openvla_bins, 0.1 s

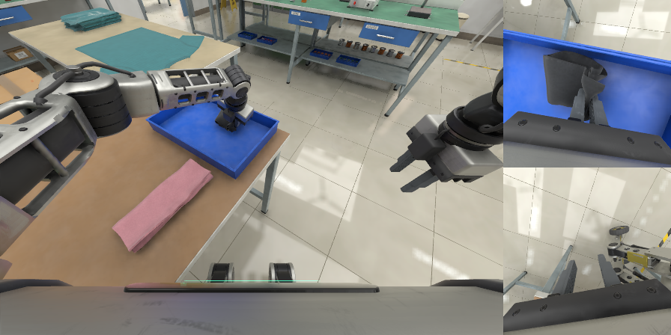R 325 21 359, 0 57 82, -2 82 -57, 40. L -61 -170 626, -10 22 97, 81 58 -5, 10. Base. Head 0 55. Camera 1247, 0 -57 -82

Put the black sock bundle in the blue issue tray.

128 128 128 128 128 128 94 131 129 126 128 128 128 99 128 128 128 128 128
